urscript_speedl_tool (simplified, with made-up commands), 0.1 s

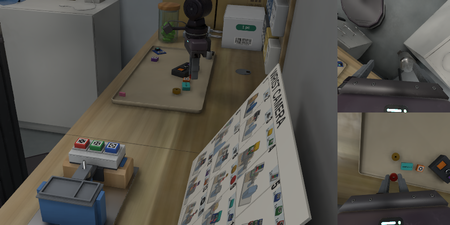R 93 424 1058, 0 100 1, -15 -1 99, 22. L -326 276 1735, 0 100 0, -48 0 88, 110. Base. Camera 1251, 2 47 88, 100 -3 0

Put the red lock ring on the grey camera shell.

right: speedl(in_tool([0.139, -0.185, -0.033, -0.02, -0.03, -0.41]), a=5)
right: rq_move(224)
left: speedl(in_tool([0.000, 0.000, 0.000, 0.00, 0.00, 0.00]), a=5)
left: rq_move(0)
set_base([0.000, 0.000, 0.00])
